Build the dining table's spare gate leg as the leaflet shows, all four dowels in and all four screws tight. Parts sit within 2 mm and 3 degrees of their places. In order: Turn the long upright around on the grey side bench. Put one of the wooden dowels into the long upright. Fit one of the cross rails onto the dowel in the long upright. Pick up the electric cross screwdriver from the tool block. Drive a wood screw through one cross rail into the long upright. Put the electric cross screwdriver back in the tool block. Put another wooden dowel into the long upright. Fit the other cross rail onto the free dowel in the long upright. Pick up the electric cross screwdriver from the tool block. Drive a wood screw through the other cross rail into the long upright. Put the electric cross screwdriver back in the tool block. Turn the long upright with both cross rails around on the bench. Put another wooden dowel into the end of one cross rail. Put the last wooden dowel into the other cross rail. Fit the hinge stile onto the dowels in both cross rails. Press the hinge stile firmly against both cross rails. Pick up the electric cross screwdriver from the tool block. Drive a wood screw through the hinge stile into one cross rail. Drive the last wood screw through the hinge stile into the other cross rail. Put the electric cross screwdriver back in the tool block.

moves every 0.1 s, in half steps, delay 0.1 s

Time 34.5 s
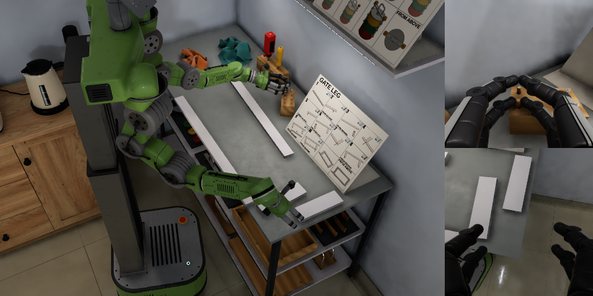C547 R550830483539587532563500422100t518442646i518558647m482558647r482442647e458790497 L570845671596527488487500401000t519506647i518492647m482488647r482510647e457797633

hold
Lr500491497
L499492499i500506497
L499486499
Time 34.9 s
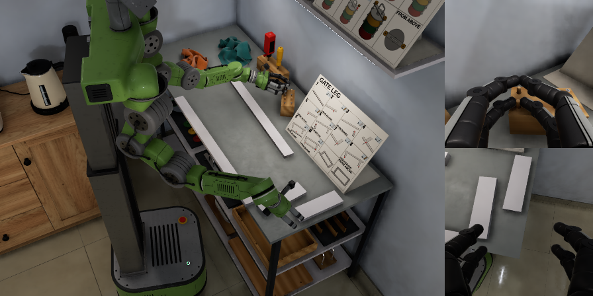C547 R550830483539587532563500422100t518442646i518558647m482558647r482442647e458790497 L570845671596527488487500401000t519507646i518494646m482489646r482509647e456797633

L497482500
L497478500
L494474500
L489468500
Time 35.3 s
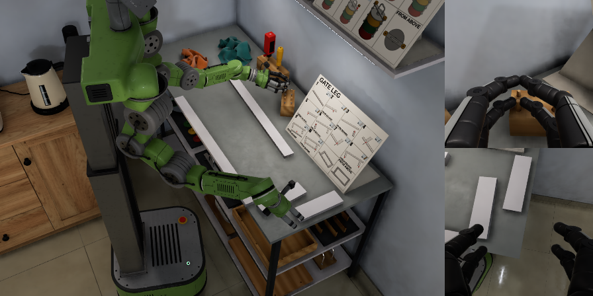C547 R550830483539587532563500422100t518442646i518558647m482558647r482442647e458790497 L570841671596527488488500401000t519507646i518494646m482489646r482509647e455797632

L477464502
L470460503
L467464503
L472470502
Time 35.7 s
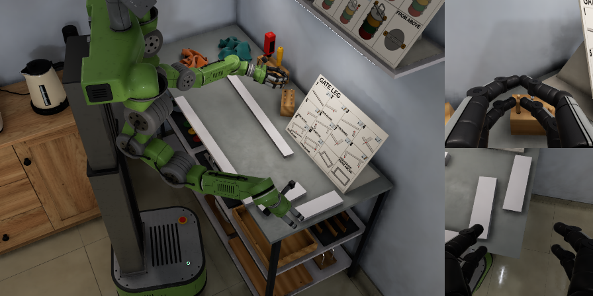C547 R550830483539587532563500423100t518442646i518558647m482558647r482442647e458790497 L566835672596527488488500401000t519507646i518494646m482489646r482509647e451797629

L483482502
hold
hold
hold
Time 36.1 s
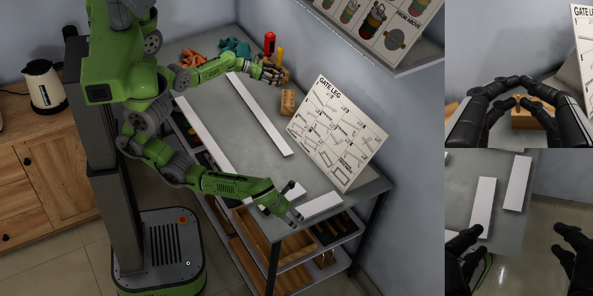C547 R550830483539587532563500422100t518442646i518558647m482558647r482442647e458790497 L563831672596527488488500401000t519507646i518494646m482489646r482509647e448796628

hold
hold
hold
B498493506
B496481516
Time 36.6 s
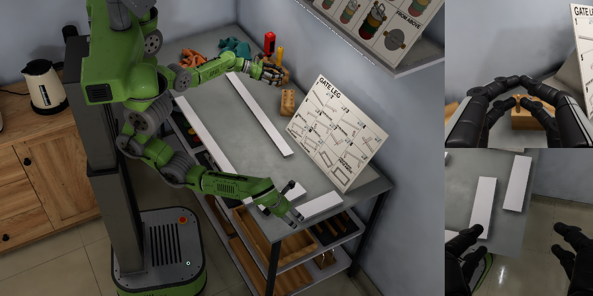C547 R550830483539587532563500422100t518442646i518558647m482558647r482442647e458790497 L563831672596527488487500401000t519507646i518494646m482489646r482509647e448797628

B494466527
B492455536
B490446543
B489441548
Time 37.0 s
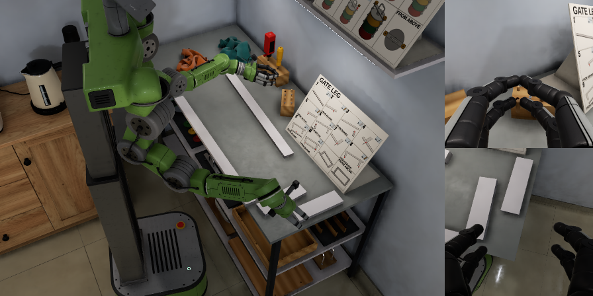C547 R555830482536587534568500427100t518442646i518558647m482558647r482442647e462790488 L554832671596526494494500400000t519507646i518494646m482489646r482509647e443797618

B489440549
B490443547
B491449542
B493459534
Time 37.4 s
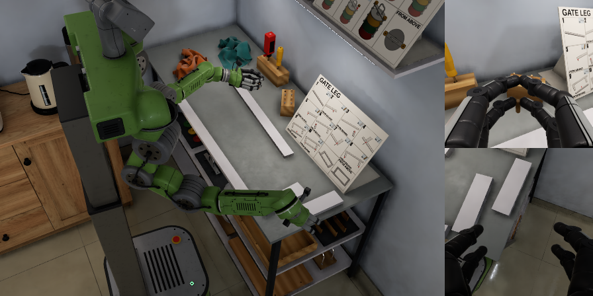C547 R565830475531587540579500439100t518442646i518558647m482558647r482442647e473790467 L534831662596526510510501400000t519507646i518494646m482489646r482509647e432796592

B494471524
B497484513
hold
hold
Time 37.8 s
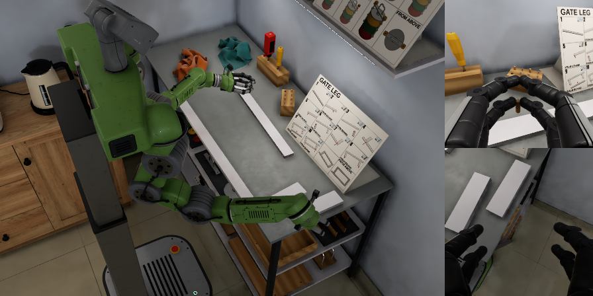C547 R569831473528587542583500444100t518442646i518558647m482558647r482442647e477790462 L528831658595527516516501401000t519507646i518494646m482489646r482509647e430796585

hold
hold
hold
hold
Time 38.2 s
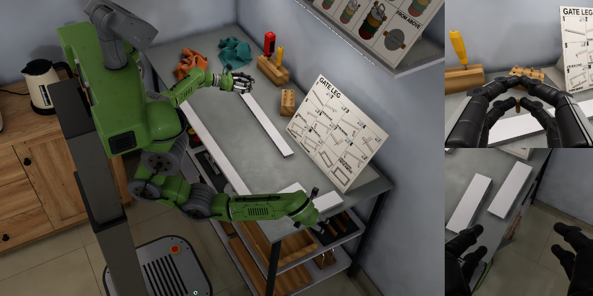C547 R569830475528587541582500443100t518442646i518558647m482558647r482442647e476790462 L527831660595527515516500401000t519507646i518494646m482489646r482509647e430797585

hold
hold
L505502482493506504500
L513502458487512509500
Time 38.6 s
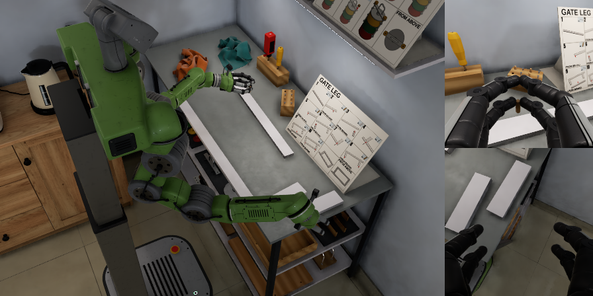C547 R569830474528587541582500443100t518442646i518558647m482558647r482442647e476790462 L528831659595527515516500401000t519507646i518494646m482489646r482509647e430796585

L523502434483518514500
L528504419477520516500
L527506409474522522500
L524506406474522525500
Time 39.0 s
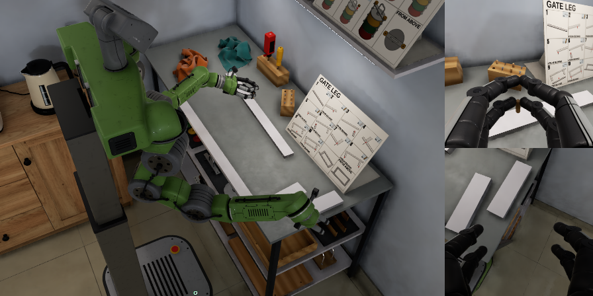C547 R569830474528587541582500443100t518442646i518558647m482558647r482442647e476790462 L532832647593536501506489401000t519507646i518494646m482489646r482509647e432794583

L522506406475522526500
L520506404476520530500
L518506402479518533500
L515506401480516535500
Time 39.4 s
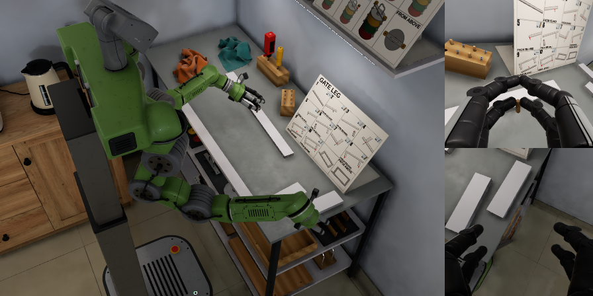C547 R569830474528587541582500443100t518442646i518558647m482558647r482442647e476790462 L538835624582553478495469405000t519507646i518494646m482489646r482509647e436788580

L511506400483512538500
L506506401486510541500
L502506402489508541500
L501506401493504542500
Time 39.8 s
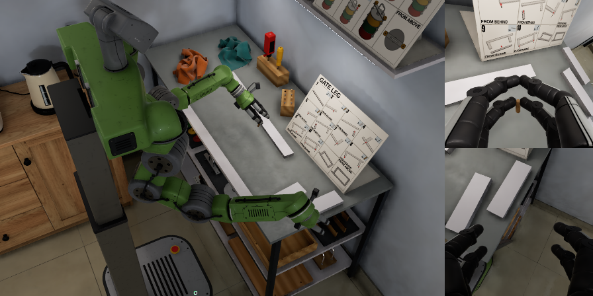C547 R569830474528587541582500443100t518442646i518558647m482558647r482442647e476790462 L539837605565568467497458409000t519507646i518494646m482489646r482509647e440785577

L498508401499500542500
L496508402503498544500
L492508404507494543500
L491508405511492541500
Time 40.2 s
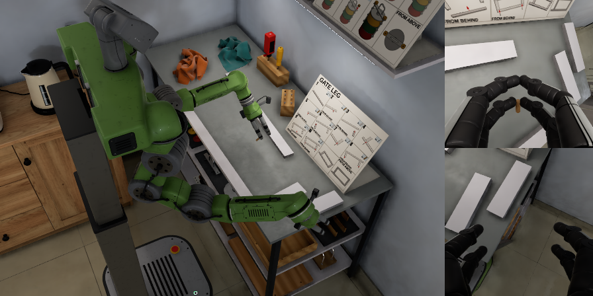C547 R569830474528587541582500443100t518442646i518558647m482558647r482442647e476790462 L539839585542584465510457410000t519507646i518494646m482489646r482509647e444779571

L488510405518488540500e527488458
L489510406524484538500e528490454
L486512409527480532500e526494451
Re503496500 L489510415530480527500e526500451
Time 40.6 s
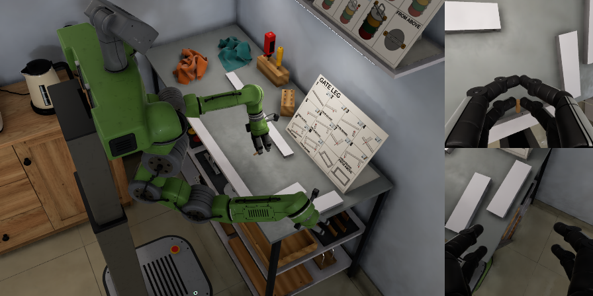C547 R569830474528587541582500443100t518442646i518558647m482558647r482442647e476790462 L536842563515597482531478407000t519507646i518494646m482489646r482509647e451775560

L487510427529482519500
L491506446522484512500
L492504471511490506500
hold
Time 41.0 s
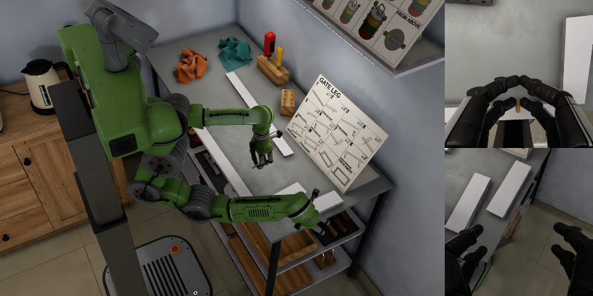C547 R569830474528587541582500443100t518442646i518558647m482558647r482442647e476790462 L534845550504600501544499410000t519507646i518494646m482489646r482509647e455775553

L499498501500500500500
hold
hold
hold
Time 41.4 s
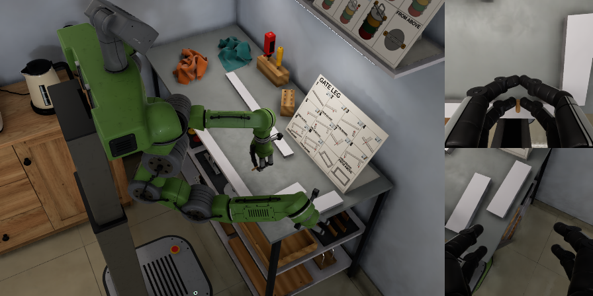C547 R569830474528587541582500443100t518442646i518558647m482558647r482442647e476790462 L534845549503600502544500410000t519507646i518494646m482489646r482509647e455775552

hold
L496498501
hold
L497500503
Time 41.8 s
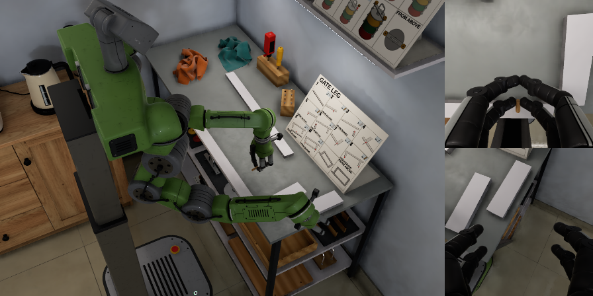C547 R569831474528587541582500443100t518442646i518558647m482558647r482442647e476790462 L534845549503600502544500410000t519507646i518494646m482489646r482509647e455775552

L497500503
hold
hold
hold
L496508501
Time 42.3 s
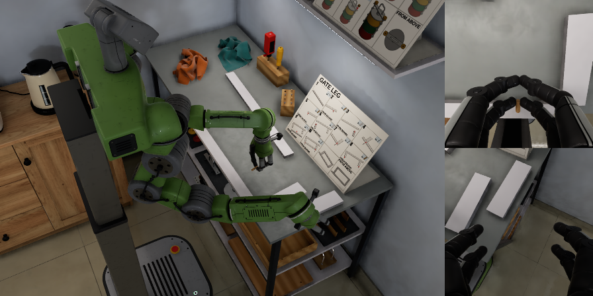C547 R569831474528587541582500443100t518442646i518558647m482558647r482442647e476790462 L534845550504600502544500410000t519507646i518494646m482489646r482509647e455775553

L493520501
L491530503
L493536501
L490540501500498500500
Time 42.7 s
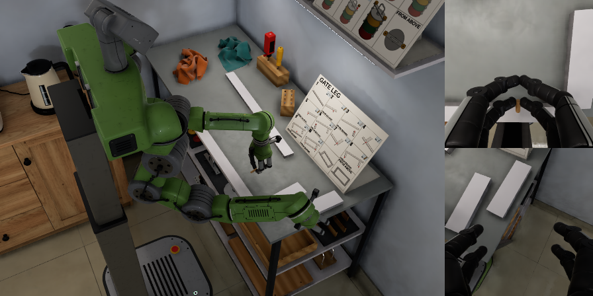C547 R569830474528587541582500443100t518442646i518558647m482558647r482442647e476790462 L533851550503600502544500410000t519507646i518494646m482489646r482509647e454777553

L490542501
L490542501
L491538503
L491530503
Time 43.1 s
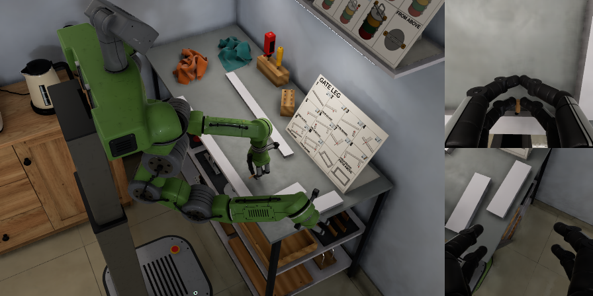C547 R569831474528587541582500443100t518442646i518558647m482558647r482442647e476790462 L531859550503600502545500411000t519507646i518494646m482489646r482509647e454781553

L491524503
L494512500
L497504500
hold
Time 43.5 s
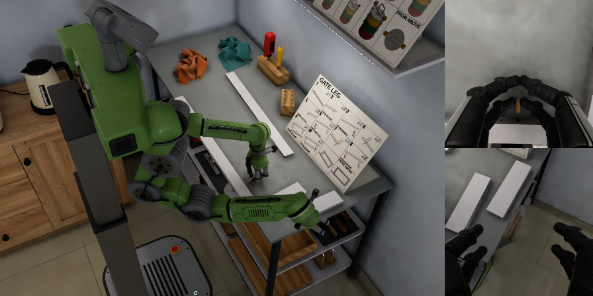C547 R569830474528587541582500443100t518442646i518558647m482558647r482442647e476790462 L531863550503600502545500411000t519507646i518494646m482489646r482509647e453782553

hold
L490498498
L485496495
L482496492
L483496494
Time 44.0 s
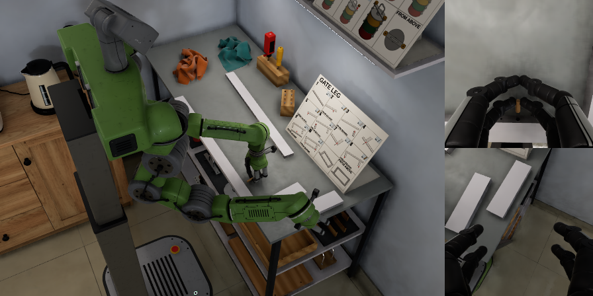C547 R569831474528587541582500443100t518442646i518558647m482558647r482442647e476790462 L529863549503600502545500411000t519507646i518494646m482489646r482509647e452782553

L485500495499500501500
L490498495
L492500497
L490500498
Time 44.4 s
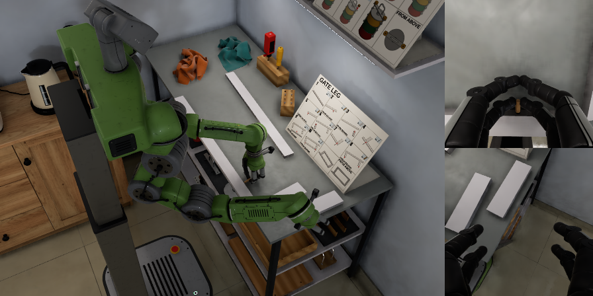C547 R569830474528587541582500443100t518442646i518558647m482558647r482442647e476790462 L527862548503600501545500411000t519507646i518494646m482489646r482509647e449782552

L489500497
L489500497
L492500497
L493500498
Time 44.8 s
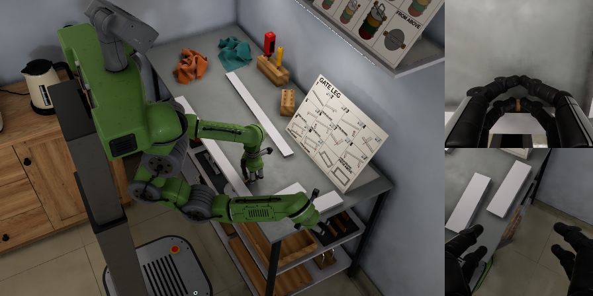C547 R569830474528587541582500443100t518442646i518558647m482558647r482442647e476790462 L525863547503600501545500411000t519507646i518494646m482489646r482509647e448783552

hold
hold
L497498500
hold
